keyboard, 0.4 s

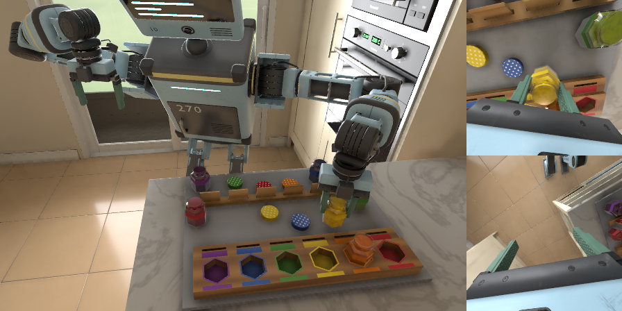R -379 352 763, 0 100 0, 98 0 -19, 110. L 259 525 507, 0 100 0, 96 0 -26, 50. Base. Camera 608, 0 58 82, 100 0 0

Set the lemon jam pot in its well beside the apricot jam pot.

L> a35 r28 s78 q16 x6
